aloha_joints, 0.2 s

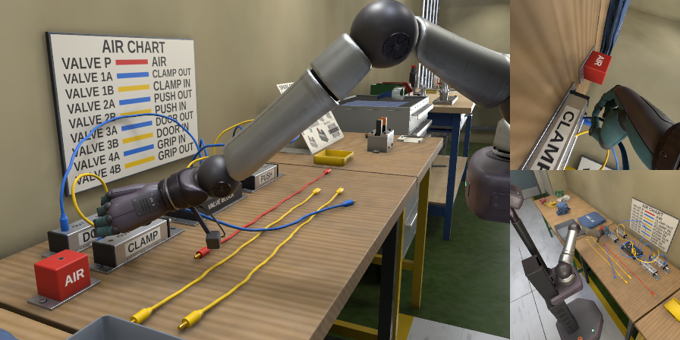R joints -48 71 -25 67 2 -24 -50, 736 402 67, 89 -16 -42, 18 98 0, 0, tips 16 38 107, 19 50 109, 7 45 67, -10 41 58, -21 40 52. Torso joints 719. Base. Camera 126 967 366, 45 -86 -24, -89 -46 -2
[-0.836, 1.239, -0.444, 1.161, 0.028, -0.419, -0.877, 0.00, 0.016, 0.038, 0.107, 0.019, 0.050, 0.109, 0.007, 0.045, 0.067, -0.010, 0.041, 0.058, -0.021, 0.040, 0.052, 0.719, 0.000, 0.000, 0.000]

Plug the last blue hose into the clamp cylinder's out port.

[-0.836, 1.239, -0.444, 1.161, 0.028, -0.418, -0.878, 0.00, 0.019, 0.049, 0.099, 0.022, 0.042, 0.100, 0.007, 0.045, 0.067, -0.010, 0.041, 0.059, -0.021, 0.040, 0.053, 0.719, 0.000, 0.000, 0.000]
